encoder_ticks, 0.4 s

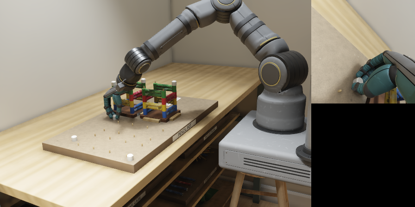R joints 24 43 55 102 -87 43 84, 555 137 840, 0 0 -100, 99 -11 0, 11, tips 14 27 104, 18 51 105, 3 50 105. Torso joints 476. Base. Camera -145 999 1230, 50 -81 -31, -86 -52 -5
2324,2538,2676,3213,1062,2539,2999,11,14,27,104,18,51,105,3,50,105,476,0,0,2048

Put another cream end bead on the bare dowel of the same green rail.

2433,2455,2794,3200,1225,2562,2807,0,12,31,103,18,51,105,3,47,104,476,0,0,2048
